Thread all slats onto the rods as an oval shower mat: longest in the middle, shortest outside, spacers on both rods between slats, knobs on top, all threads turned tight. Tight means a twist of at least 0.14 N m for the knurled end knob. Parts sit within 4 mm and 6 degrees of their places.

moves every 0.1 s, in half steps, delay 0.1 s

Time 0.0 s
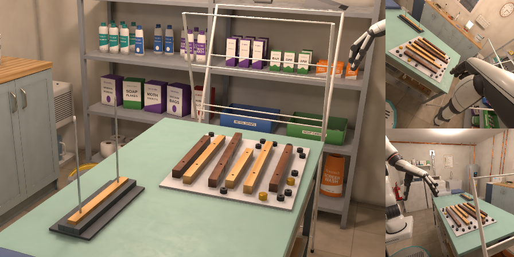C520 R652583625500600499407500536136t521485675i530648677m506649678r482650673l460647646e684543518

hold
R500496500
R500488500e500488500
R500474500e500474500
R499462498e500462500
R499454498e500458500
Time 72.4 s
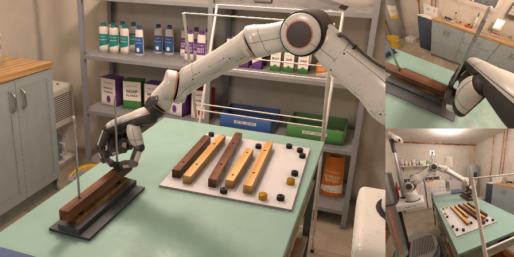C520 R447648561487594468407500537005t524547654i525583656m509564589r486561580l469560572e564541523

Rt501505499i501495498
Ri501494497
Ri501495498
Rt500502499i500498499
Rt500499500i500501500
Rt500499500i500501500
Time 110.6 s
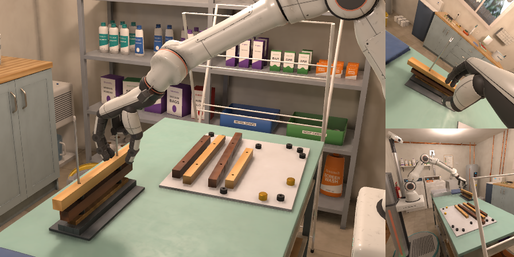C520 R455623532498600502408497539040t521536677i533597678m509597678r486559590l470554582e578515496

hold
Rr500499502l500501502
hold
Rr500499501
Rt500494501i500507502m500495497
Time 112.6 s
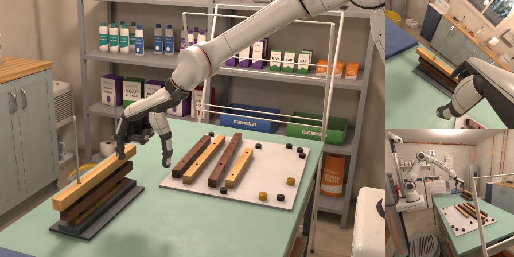C520 R471626534499600498404500529067t522504677i521625678m509562605r486558594l470556585e587511496

R570520519492484496500t500511500i500488496
R577522519492484496500t500510500i500488488
R584524521492482499500t500509497i502488481
R594528524489478499500t500509491i502490484
R598530526489476499500t501510483i502490491
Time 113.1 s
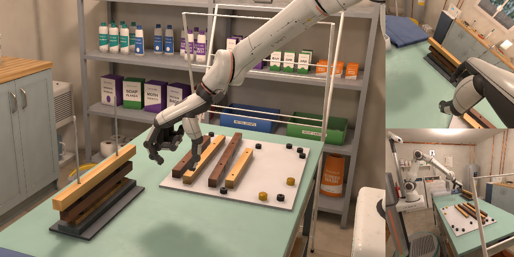C520 R492632539501600491401502513039t522521675i523602661m509562605r486558594l470556585e595508500

R603532527490476497500i501492498
R605532525489476496500t500504489i500496499
R606532527486474495500t501507494i500498500
R605534525486474495500t500504500
R607534524489476496500t499501502i500496499m500500499r500500499l500500499
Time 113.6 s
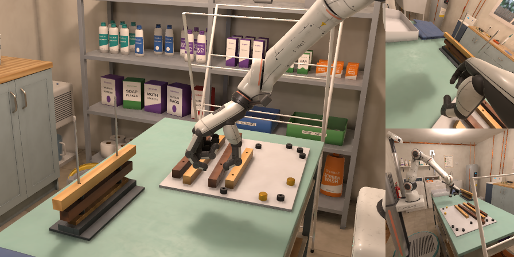C520 R519640546504598482401502489022t523534656i524594656m509561605r486558594l470556585e601508508

R604532524489476496500t500500498i500499500m500500501r500499500l501500500
R605534525488474494500t501502497m500500501
R603534527490474493500
R605534525490474493500t501506499
R604532524488474494500t500504499i500497499m500501499r500500499l500500499
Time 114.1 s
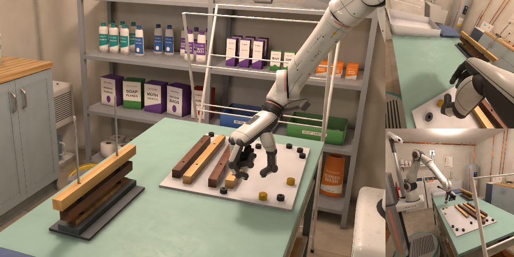C520 R548649552510596476406501466020t524536655i524593657m509561605r486557594l470556585e604512520

R600532522488476494500t500501500i500500499m500501500r499500500l499500500
R582526518492480493500t500500499i500499500l499500500
R561518514495486494500t500503499i500497499m500500498r500501498l500500498
R536510508496490495500t501506498i501494498m500500495r500500496l501501496
Rt501501501i500501500m500500501r500500501l501500501
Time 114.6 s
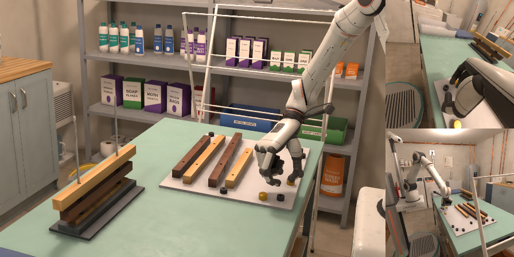C520 R569656557515594471413499451014t524541654i525591656m509562603r486557592l469556583e608519532

Rt500499501
Rl500500502
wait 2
Rl501500500
R500500497
hold
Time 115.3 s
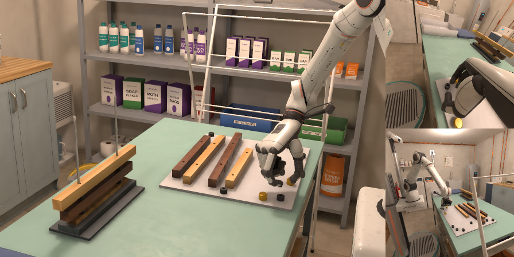C520 R570656557517594470414500449015t524541654i525593656m509562605r486557594l470556584e607519533

hold
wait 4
R488506484
R475514471
R477524473
R487532483
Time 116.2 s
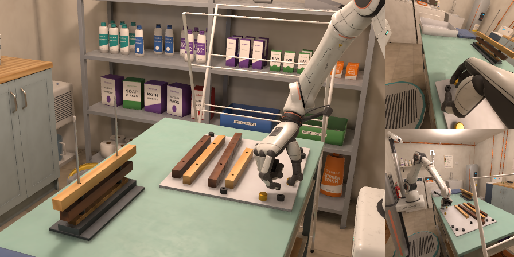C520 R567658554517594470414500449015t524541654i525593656m509562605r486557594l470556584e606520533

R496534491
R499530496
R502516499
R502504499
hold
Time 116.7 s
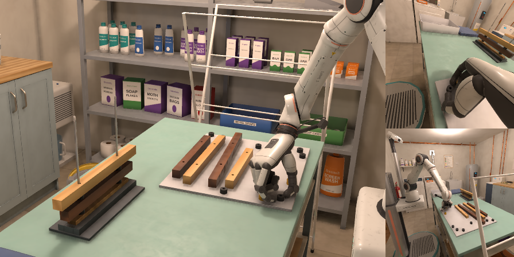C520 R565665552517594470414500449015t524541654i525593656m509562605r486557594l470556584e603523536

hold
Rt500505500i500496500
hold
Ri500495500
Ri500495500
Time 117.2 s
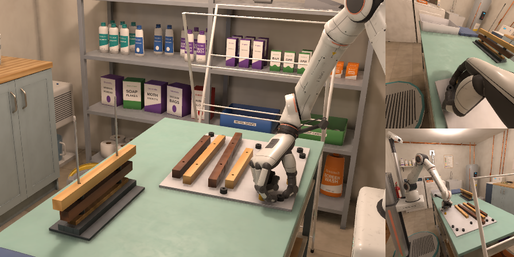C520 R565665552517594470414499449009t524545654i525590656m509562605r486557594l470556584e603523536

Rt500501500
Rt500502500i501495500
Rt500503500i500498500
Rt500501499i500498499m500500499r500500499
Rt501503498i501496497m500500496r500500496l500500497
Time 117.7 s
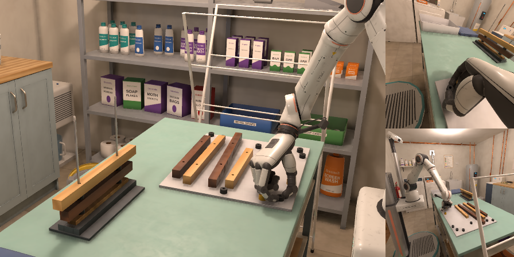C520 R565665552517594470414499449006t524546654i525585657m509562605r486557594l470556584e603523536

Rt501505497i501493496m500499495l501500496
Ri501495498m500500495r500500496l501501496
Ri501495498m500500495r500500496l501501496
Rm500500496r500501496
Rt501506499i501494498m500500496r500501496l500501497
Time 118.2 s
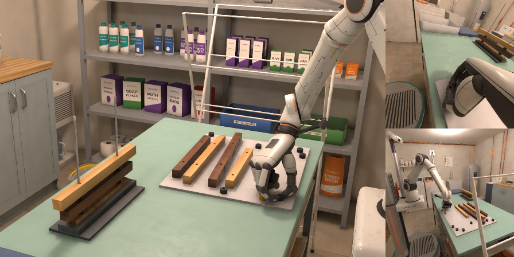C520 R565665552517594470414500449005t525547653i526584656m509562598r486557588l470557579e603523536

Rt500505499m500500496r500501496l500501497
R502488499t500504500i500496499m500500496r500501496l500501497
R502464499m500500496r500501496l500501497
R494442499500502500500t501503499i500497499m500501496l500501497
R483428501500504500500r499502499l500501499
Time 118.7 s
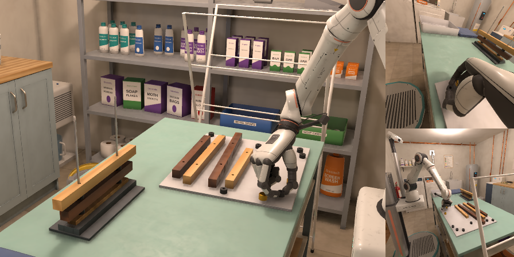C520 R565660552517594471414500450005t524547654i525584656m509562592r486558581l469559574e604521534

R462428504499508498500i501496498m500501499r499502499
R436438509499514498500t501504499i501495498r499502499
R417446510499520498500t501505498m500501499r500502499l500500499
R414450510498520501500t501506498i501494497
R413448511500520503500t501507498r500501499
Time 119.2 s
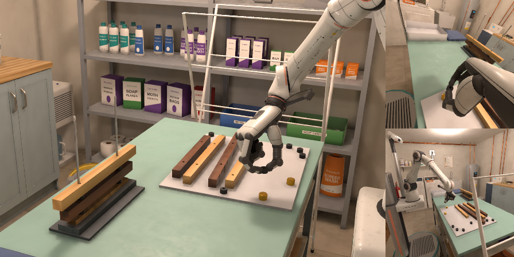C520 R550643554515594469408501461006t525547654i525584657m509564589r486561580l469560573e604515525

R411450512500522503500
R411450512500522503500i501493497
R411448512501522502500
R413448511501522502500
R413450511500522503500
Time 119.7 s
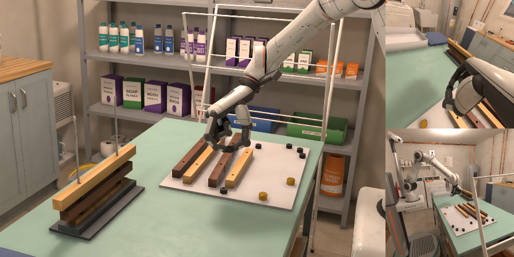C520 R525629558509594466402501479005t525547654i525584656m509564589r486561579l468559572e600514520

R413450511501520504500
R411448512502522503500
R414450510501522502500
R413450511500522503500
R413450511501522504500
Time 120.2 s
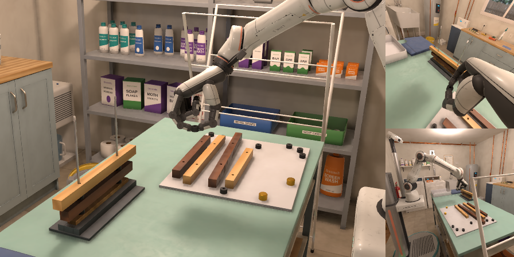C520 R500616561502594465400502498005t525547654i525584656m509564589r486561579l468559572e595514518

R411448512502522503500
R414450510502520503500
R412448510502522503500
R413448511502522503500
R413450511502522503500
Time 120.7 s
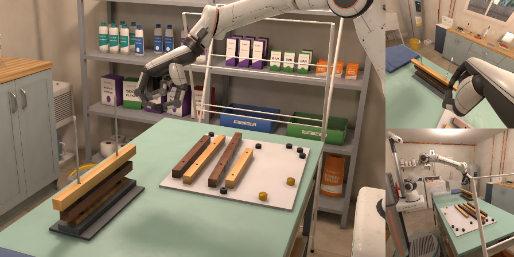C520 R475602565495594466402501518005t525547654i525584656m509564589r486561579l468559572e587518518

R413450511502522503500
R417452510501520502500
R429458509502518503500
R445470507502514503500
R470482503501508504500
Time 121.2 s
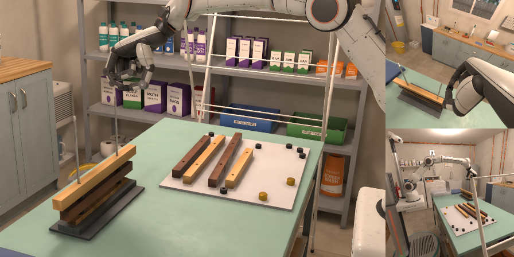C520 R453590568489594468406501535005t525547654i525584656m509564589r486561579l468559572e576526519

R490492503500504503500
Ri501494498
Rt500504499i500496499
R502500499501500502500t500503499i500497499m500499501r500500501l501500501
Rm500499502r500499501l501499502
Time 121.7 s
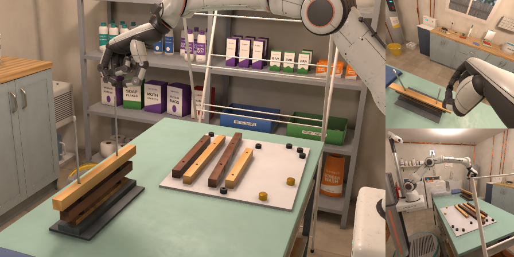C520 R450589568487594468407500538005t524547654i525585657m509564589r486561579l468559572e574528519

Ri501496498m500499502r500499502
Rm500500502
hold
hold
hold
R497502482
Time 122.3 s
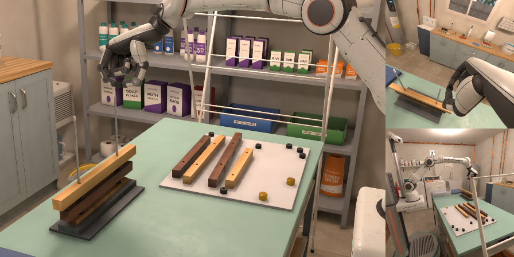C520 R450589568487594468407500538005t524547654i525584657m509563592r486560582l469558574e574528519

R489508466
R488514464l501500501
R493518475
R497520487
R501516494
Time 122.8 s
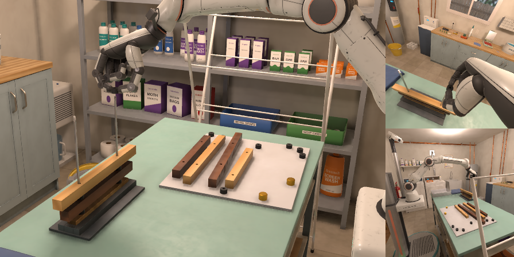C520 R448592562487594468407500537005t524547654i525584657m509563592r486560582l469558575e574526516

R503508498
R502502499
hold
hold
R504518499
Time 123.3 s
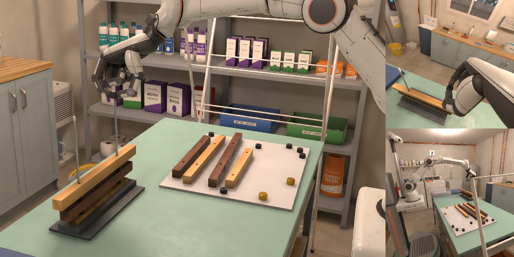C520 R447595562487594468407500538005t524547654i525584657m509563592r486560582l469558575e574526516

R503544500
R502572499
R502590499t501503499
R502600499t501504499
R503604500t501505498i501495497m500500499r500500499l500500499
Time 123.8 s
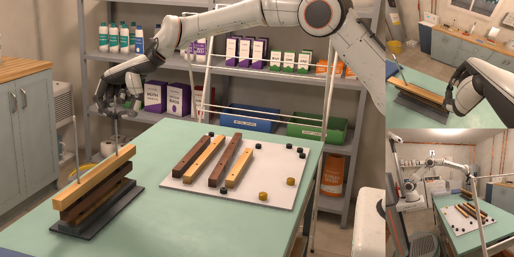C520 R447612561487594468407500537005t524547654i525584657m509563592r486560582l469558575e572529517

R503600500t501506498i501494497m500500498r500501498l500501498
R503592500
R502570499t501507497i501493497m500501498r499501498
R502546499t501508497
R502520499
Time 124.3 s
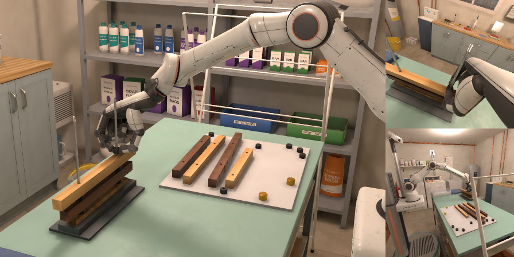C520 R447636561487594468407500537005t525547654i525584656m509564589r486561580l469559573e567536521

Rt501506498i501494498
Rt501505499i501495498
Rt501506498i501494497
Rt501505498i501495498
Rt500502499i500498499
Rt500499500i500501500
Rt500499500
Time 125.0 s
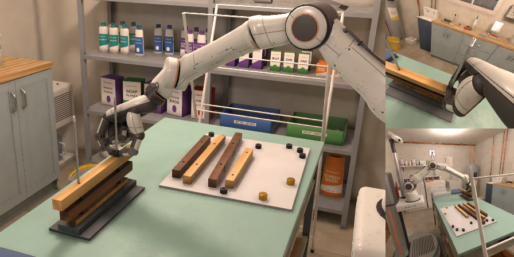C520 R447638561487594468407500537006t525547654i525584656m509564589r485561580l469559573e566536521

Rt500498500i500502500
Rt500498500i500503500
R504496502t500494501i499508500m500499502r500499502l500499502
R509482516t499490502i498509500m500499508r500500505l500500504
R517464532500502500500t499491501i499506500m500499508r500497508l501497507
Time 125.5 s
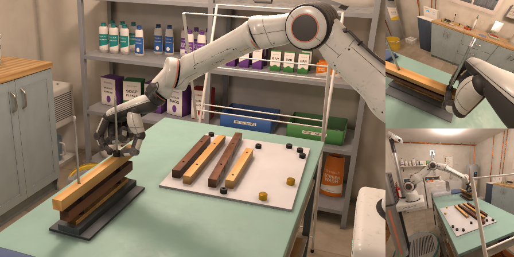C520 R448637562487594468407500537014t525542654i525591656m509564591r485560581l468559574e567536521

R534460552500504500500t500498500i500502500m500500509r500499504l502496506
R553468566500506500500t500502499m500499508r501496506l501498506
R571484564500512500500t500503500m500499507r501498505l501499504
R585496558500516500500r500498504
R593504555500518500500t500501500r500500503l501500502
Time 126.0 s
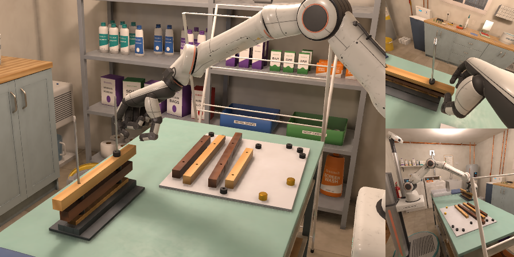C520 R461630577484594469410499544019t524538655i524595656m509562604r486556591l470555583e574532524

R595510558499518498500r500501502
R593516555500518497500
R590522555500518497500
R591524554500518497500
R591524554499516498500
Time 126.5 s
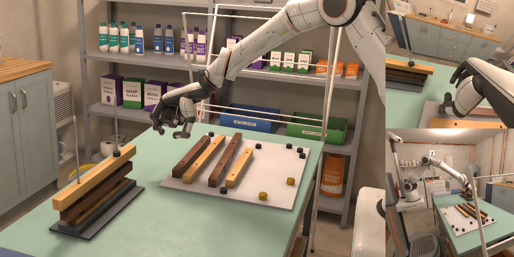C520 R486635593479594472420500560018t524539655i524595656m509562605r486557594l470555585e586524527

R593522555500516500500
R590520555502518499500
R588522553500518497500
R588522553500518497500
R588522553500518497500
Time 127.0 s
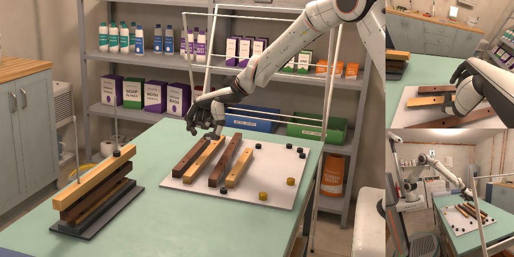C520 R511641609475594476431500572018t524539655i524595656m509562605r486557594l470555585e595522531

R590520552502518499500
R594522554502518499500
R590522555500518500500
R588522553499518498500
R588522553500518497500
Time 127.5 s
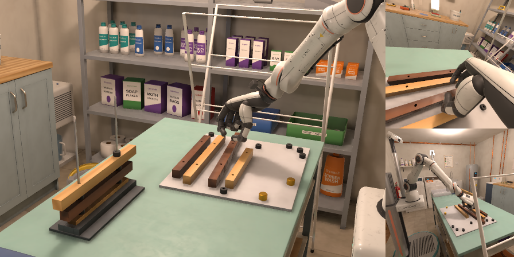C520 R535648624471594480445500583018t524539655i524595656m509562605r486557594l470555585e604523536

R590520552502518499500
R591522554502518499500
R587520552502518499500
R580518549502518499500
R566516537502514499500
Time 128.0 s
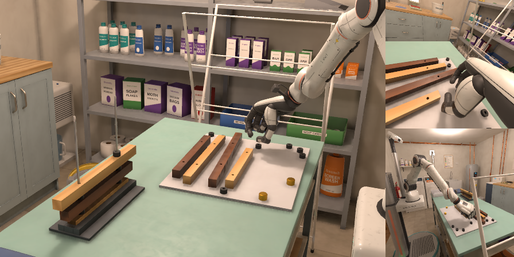C520 R559654639468594485460500592018t524539655i524595656m509562605r486557594l470555585e612527543

R544508524502510499500
R521502511
hold
hold
hold
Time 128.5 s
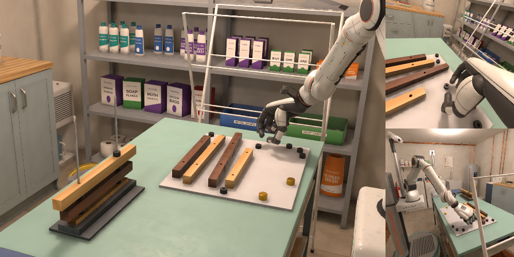C520 R568656645468594488465500594018t524539655i524595656m509562605r486557594l470555585e616529546

hold
hold
hold
R498498497
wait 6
R489504511i500499500
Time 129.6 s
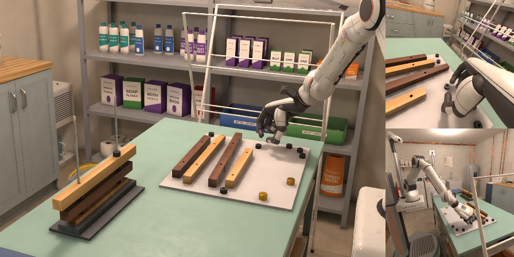C520 R567656644468594488465500594018t524539655i524595656m509562605r486557594l470555585e616529546

R475512524t500503499i500496499m500500498r499500498l500500498
R477524523t500501500i500499500m500500501r499500500l500500499
R485532514t500503499i500497499m500500499r500500499l500500499
R494534505t500500501i500500501m500500501r500500501l500500501
R498528501r500500501
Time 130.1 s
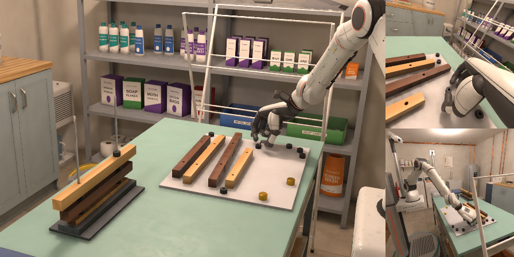C520 R563662649468594487465501594014t524541654i524592656m509562604r486557593l470555584e613535551

R500516497i500501500
Rt500499500
hold
hold
R502498499t500503500i500498500
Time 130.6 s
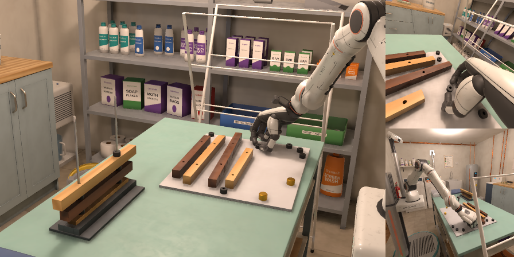C520 R563665649468594488465500594015t524540655i524593656m509562605r486557593l469555584e613537552

Rt500505500i500495500
hold
Rt500503500i500495500
Ri500495500
Rt500502500i500495500
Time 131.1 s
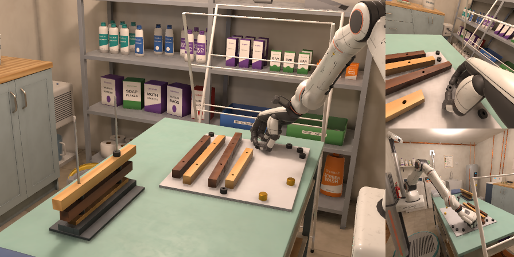C520 R563665649468594488465500594008t524545655i525588657m509562605r486557593l469555584e613537552

Rt500498500i500499500
Rt500501499i500498499m500500499r500500499l501500499
Rt501504497i501496497m500500496r500500496l501501496
Rt501507497i501494497m500500495
Rm500500495r500500496l501501496
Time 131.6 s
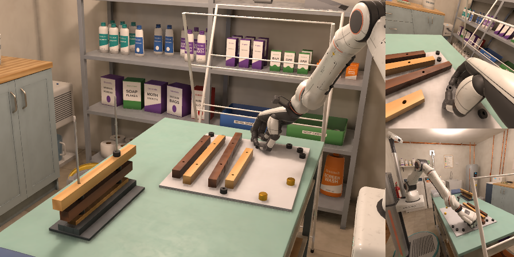C520 R563665649468594488465500594006t525546654i525585656m509562602r486557591l470556582e613537552

Rt500507498i501494498m500500495r500500496l501501497
Rm500500496r500501496l501501497
Ri501493498m500500496r500501496l500501497
Rm500500496r500501496l500501497
R500494497m500500496r500501496l500501497
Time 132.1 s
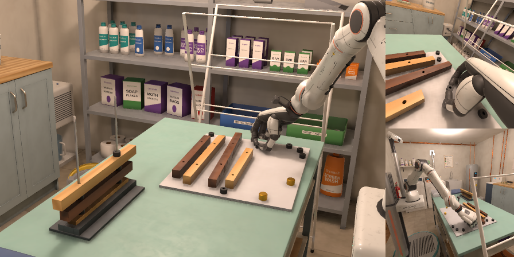C520 R563665649468594488465500594004t524547654i525584656m509562595r486558585l470558577e613537552

R500474497t501507498m500501496r499501496l500501497
R498448497
R490428490500498500500m500502498r499502498l500501498
R479426476500496500500
R460434458500492500500
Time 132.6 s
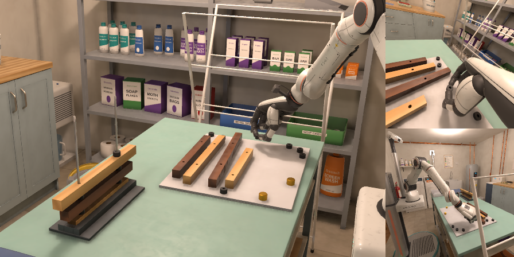C520 R561654648468594488465500594005t525547654i525584657m509564590r485560580l469560573e613532548

R441442442500488500500
R432450434499486498500
R431450432499486498500
R431450432498486501500
R429452431498486501500
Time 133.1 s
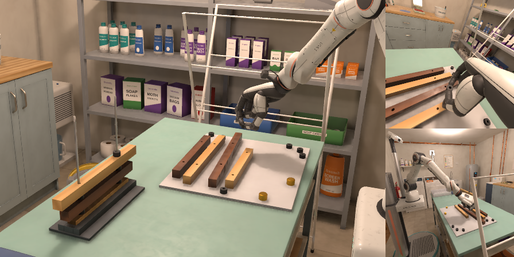C520 R545639632470594486455499590005t525547654i525584657m509564589r485560580l469560572e609521536

R429452431498484501500
R431450432498484501500
R433452433497486500500
R432452431497486500500
R429450431498486501500
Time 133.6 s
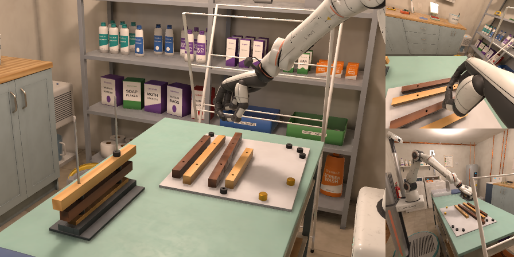C520 R526627614472594481444500583005t525547654i525584657m509564589r485560580l469560572e606514524

R433450433498486501500
R433450433498486501500
R432452434498486501500
R431450432500486500500
R433450433500486500500
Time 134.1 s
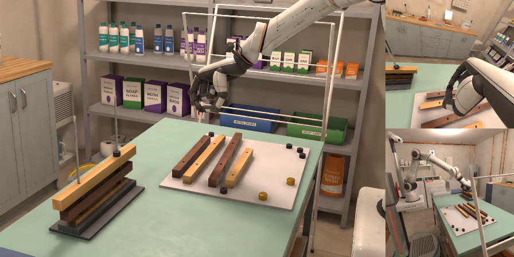C520 R507614596475594478434500575005t525547654i525584657m509564589r485560580l469560572e603510514

R435450434498488501500
R433452433498488501500
R431452432498486501500
R433454433498486501500
R432456431500486503500
